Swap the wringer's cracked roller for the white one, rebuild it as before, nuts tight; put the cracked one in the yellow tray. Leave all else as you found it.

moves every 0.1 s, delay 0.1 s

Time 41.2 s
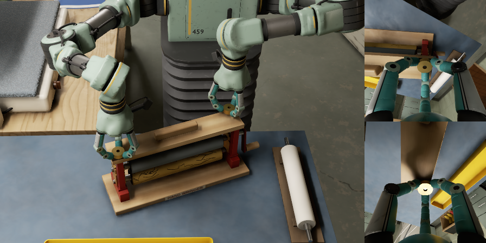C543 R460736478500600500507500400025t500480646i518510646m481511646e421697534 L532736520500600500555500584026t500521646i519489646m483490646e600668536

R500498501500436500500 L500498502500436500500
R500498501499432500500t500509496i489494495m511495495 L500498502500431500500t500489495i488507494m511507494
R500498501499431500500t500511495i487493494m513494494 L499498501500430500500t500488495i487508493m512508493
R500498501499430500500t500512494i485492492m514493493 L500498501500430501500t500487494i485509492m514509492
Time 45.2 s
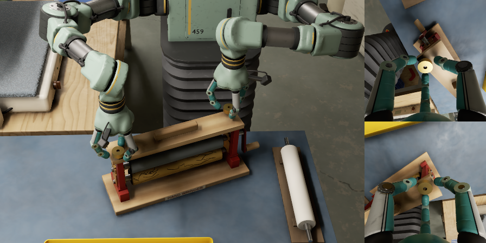C543 R459736478501600500430500572043t500471646i525515647m475515646e421680537 L531735520500600500513500401043t500529646i526486646m474485646e600684531

R501498502500569501500 L501499502500570500500
R501498502500569501500 L501498501500570500500
R501498502500570500500 L501499502500570500500
R501499502500570500500e502513495 L501498501500570500500
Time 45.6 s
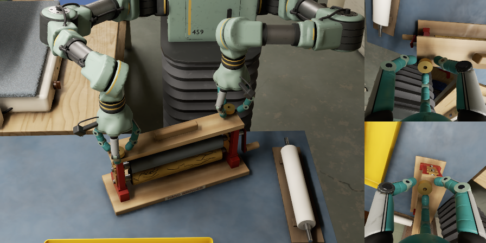C543 R459735478500600500505500600043t500471646i525515647m475515646e420682537 L531735520500600500436500423043t500529646i526486646m474485646e600680532

R501499501500570500500 L501499502500570500500
R501499501500570500500 L501499501500569500500
R501499501500570500500 L501499501500569500500
R502498502500569500500 L501499501500569500500
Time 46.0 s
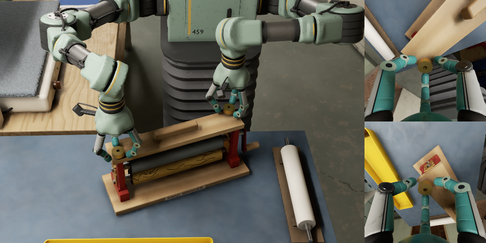C543 R459736478500600500577500564043t500471646i525515647m475515646e420686536 L531736520500600500400500495043t500529646i526486646m474485646e600676534

R502498502500569500500 L501498501500570500500
R501498502500569500500 L501499502500570500500e499496501
R501499501500570501500 L501498502500570500500
R501499501500570500500 L501499502500570500500
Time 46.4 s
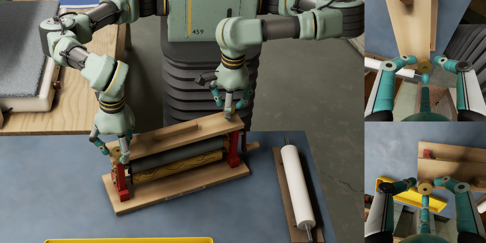C543 R459735478500600500599500487043t500471646i525515647m475515646e420689535 L531735520500600499429501570043t500529646i526486646m474485646e600672535

R502499502500570500500 L501499501500569500500
R501498502500569500500t500504500i497498500m503498500 L501499501500569500500t500496500i496502500m503502500
R501498502500569500500t500508500i494496500m506496500 L501499501500569500500t500495500i491505500m509505500
R501498501500566500500t500503499i495497498m504497499e506515495 L501499502500566500500i494503500
